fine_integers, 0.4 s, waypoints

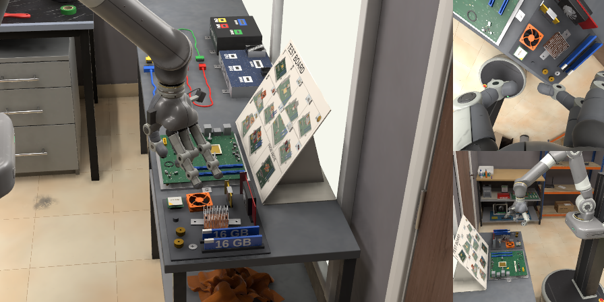R 518 -58 168, -1 0 -100, 50 -87 0, 36, tips 0 -32 158, 30 125 157, 0 27 160, -30 125 157. Camera 272 -1519 1106, 21 83 -52, 97 -23 3
51814,-5764,16843,30334,8132,-136,3567,0,-3211,15776,3034,12464,15709,0,2687,15977,-3034,12462,15711

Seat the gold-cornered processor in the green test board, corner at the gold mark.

53074,-2068,9842,31424,-21,11,3213,0,-2976,15829,3034,12464,15609,0,2720,16043,-3034,12462,15611
